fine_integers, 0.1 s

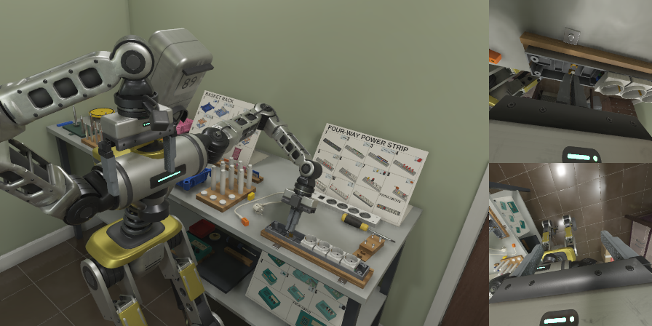R 282 -192 471, 0 0 -100, 0 -100 0, 110. L 288 366 57, 1 -43 -90, 100 2 0, 5. Base. Camera 775 -522 793, -55 70 -45, 77 64 5
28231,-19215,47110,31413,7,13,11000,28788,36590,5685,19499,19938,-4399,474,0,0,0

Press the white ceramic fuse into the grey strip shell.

28233,-19216,47109,31414,6,12,11000,28940,36562,5272,19503,19936,-4400,0,16,-1,0
